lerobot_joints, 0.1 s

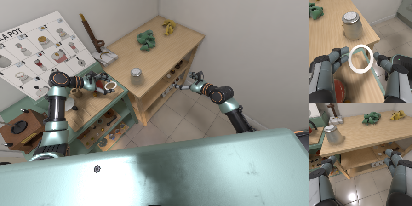R joints -14 33 123 47 -42 74, 519 -231 912, 78 43 -45, 48 -88 0, 118, tips 0 -68 145, 12 67 147, -12 67 147. L joints 15 24 95 70 -84 22, 555 206 891, 31 -71 -63, -95 -30 -12, 59, tips 0 40 146, 12 -35 147, -12 -37 147. Torso joints 687. Base. Camera 116 -8 1430, 46 -6 -88, -13 -99 0
{"right_j1.pos": -14.3, "right_j2.pos": 32.8, "right_j3.pos": 123.2, "right_j4.pos": 47.2, "right_j5.pos": -42.1, "right_j6.pos": 74.1, "right_grip.pos": 94, "right_thumb_x.pos": 0.0, "right_thumb_y.pos": -68.3, "right_thumb_z.pos": 145.3, "right_index_x.pos": 11.5, "right_index_y.pos": 66.8, "right_index_z.pos": 146.6, "right_middle_x.pos": -11.5, "right_middle_y.pos": 66.8, "right_middle_z.pos": 146.6, "left_j1.pos": 14.9, "left_j2.pos": 24.5, "left_j3.pos": 94.7, "left_j4.pos": 69.8, "left_j5.pos": -83.8, "left_j6.pos": 22.0, "left_grip.pos": 47, "left_thumb_x.pos": 0.0, "left_thumb_y.pos": 40.0, "left_thumb_z.pos": 145.9, "left_index_x.pos": 11.5, "left_index_y.pos": -34.6, "left_index_z.pos": 146.7, "left_middle_x.pos": -11.5, "left_middle_y.pos": -37.0, "left_middle_z.pos": 146.8, "t1.pos": 687.2, "forward.pos": 0.0, "left.pos": 0.0, "turn_left.pos": 0.0}

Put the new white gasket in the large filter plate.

{"right_j1.pos": -14.4, "right_j2.pos": 32.9, "right_j3.pos": 123.2, "right_j4.pos": 47.3, "right_j5.pos": -42.0, "right_j6.pos": 74.0, "right_grip.pos": 93, "right_thumb_x.pos": 0.0, "right_thumb_y.pos": -67.6, "right_thumb_z.pos": 145.8, "right_index_x.pos": 11.5, "right_index_y.pos": 67.3, "right_index_z.pos": 146.9, "right_middle_x.pos": -11.5, "right_middle_y.pos": 67.3, "right_middle_z.pos": 146.9, "left_j1.pos": 23.6, "left_j2.pos": 15.3, "left_j3.pos": 87.1, "left_j4.pos": 62.8, "left_j5.pos": -90.7, "left_j6.pos": 17.8, "left_grip.pos": 45, "left_thumb_x.pos": 0.0, "left_thumb_y.pos": 38.9, "left_thumb_z.pos": 145.8, "left_index_x.pos": 11.5, "left_index_y.pos": -34.7, "left_index_z.pos": 146.6, "left_middle_x.pos": -11.5, "left_middle_y.pos": -35.2, "left_middle_z.pos": 146.7, "t1.pos": 687.2, "forward.pos": 0.1, "left.pos": 0.1, "turn_left.pos": 0.0}
